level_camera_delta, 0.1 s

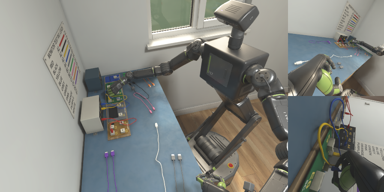R -361 849 1058, -90 44 8, -13 -10 -99, 1, tips 16 34 107, 18 56 110, 7 45 63, -10 44 56, -23 42 51. L 214 762 352, 14 50 85, 99 0 -16, 16, tips 17 -25 106, 17 -68 108, 6 -44 74, -10 -40 66, -22 -39 60. Base. Camera 898, -6 65 76, 100 9 0

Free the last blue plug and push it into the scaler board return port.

R501505501500500500499t505522486i505479484m500500500r500499499l501499500 L500500500500500500501t500501500i499499499m500500500r500500500l501500500 B500500500
